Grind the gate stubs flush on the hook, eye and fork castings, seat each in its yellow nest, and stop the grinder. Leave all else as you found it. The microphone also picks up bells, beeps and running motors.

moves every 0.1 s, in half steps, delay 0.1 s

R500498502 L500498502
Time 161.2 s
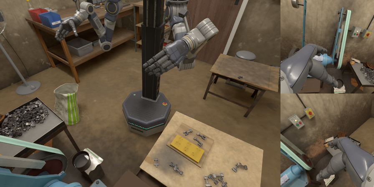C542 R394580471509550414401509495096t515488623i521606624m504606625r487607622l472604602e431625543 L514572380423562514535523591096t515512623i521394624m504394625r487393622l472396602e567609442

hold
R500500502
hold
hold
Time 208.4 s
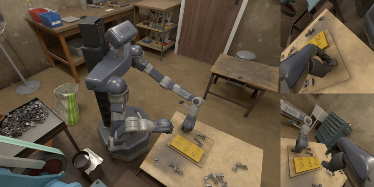C542 R539675372545588512586453522010t515529625i515565626m506543574r490540566l479539560e462709372 L583735413503600503556495583005t514464623i524445626m506444623r490458556l478459551e553686492

hold
hold
hold
hold
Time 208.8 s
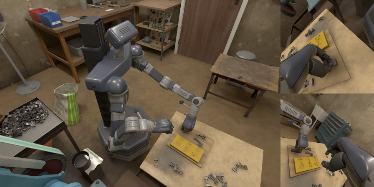C542 R539675372545588512586453522010t515529625i515565626m506543574r490540566l479539560e462709372 L583735413503600503556495583005t514464623i524445626m506444623r490458556l478459551e553686492

hold
hold
Lt507476490m499508497r500499500
hold
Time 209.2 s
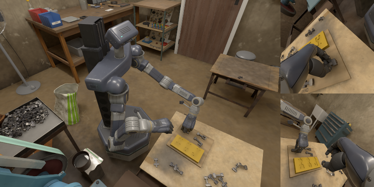C542 R539675372545588512586453522010t515529625i515565626m506543574r490540566l479539560e462709372 L583735413503600503556495583005t514464623i524445626m506444623r490458556l478459551e553686492

Lt504488496i500501500m500499499l501500500
Lt499512500i499500500m501495499r500501500
Li500501500
Lt499514500m501495499
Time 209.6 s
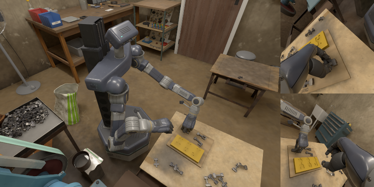C542 R539675372545588512586453522010t515529625i515565626m506543574r490540566l479539560e462709372 L583735414503600504556495583010t514468623i523444626m507442622r490458556l479458551e553686492

Lt498511500i501501500m501495499
Lt499504500m500495499
Lt499500500m500495499
Lt500498500m499494499
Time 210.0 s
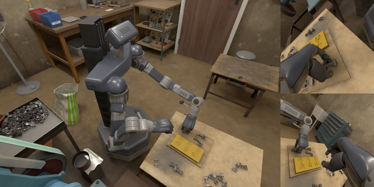C542 R539675372545588512586453522010t515529625i515565626m506543574r490540566l479539560e462709372 L583735413503600504556495583024t512480623i524445626m508439620r490458556l479459551e553686492

Lm498493501
Lm499490504
Lm499490504
hold
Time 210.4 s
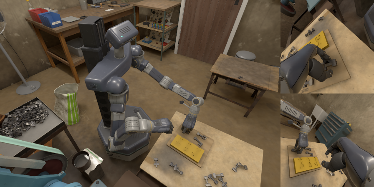C542 R539675372545588512586453522010t515529625i515565626m506543574r490540566l479539560e462709372 L583735414503600503556495583023t512479623i524444627m507437618r490458556l479459551e553686492

hold
Lm500490503
Li500501500m500495502
L499508504i500501500m500501500
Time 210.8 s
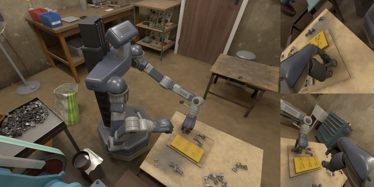C542 R539675372545588512586453522010t515529625i515565626m506543574r490540566l479539560e462709372 L583735414504600503556495583024t512478623i524444627m507436618r490458556l479459551e553686492

L499506504t500502500i500498500m500499500
L499504504i500497500m500497501
Lt500499500m500497501
L499502504t500497500
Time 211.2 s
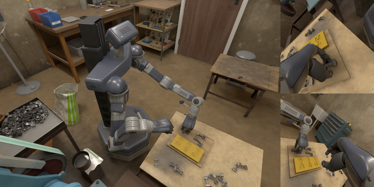C542 R539675372545588512586453522010t515529625i515565626m506543574r490540566l479539560e462709372 L583735414503600504556495583025t512480623i523443626m507436618r490458556l479459551e553686492

Li500498500m500497501
Li500498500
hold
Li501498501m500497502
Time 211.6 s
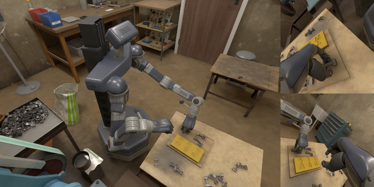C542 R539675372545588512586453522010t515529625i515565626m506543574r490540566l479539560e462709372 L583735414503600504555495583024t512477623i523442626m507435617r490458556l479459551e553686492

hold
Lm500496502
L498496502i501498500m500496502
L498486502
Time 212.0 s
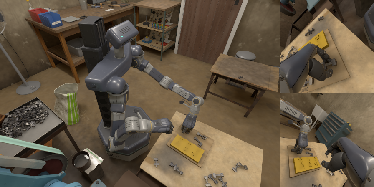C542 R539675372545588512586453522010t515529625i515565626m506543574r490540566l479539560e462709372 L583735414504600504555495583024t512477623i523442627m507435618r490458556l479459551e553686492

L500478502500506500500i501499500
L500476502500512500500m500498501
L500480502500522502500i500502500
L502482502500530502500
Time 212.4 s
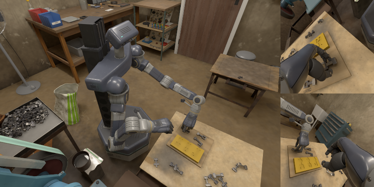C542 R539675372545588512586453522010t515529625i515565626m506543574r490540566l479539560e462709372 L583731414504600505561494579027t512477623i524438627m508432620r490458556l479459551e554684491

L502486502500524500500i500503499
Lm499500500
L498498502t501500500i499496499m500500501r500501504l500500502
Lt502500500i499487499m499499503l500501503
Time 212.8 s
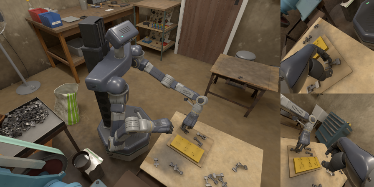C542 R539675372545588512586453522010t515529625i515565626m506543574r490540566l479539560e462709372 L584729414504600504571494570026t512477623i524441626m507431620r490458556l479459551e555679486

Lt502500501i500489499m499500504l501503504
Lm499500503r500501505l500502505
Lt501500501m500500502l500500503
L496500503498506500500r500500504l500500503
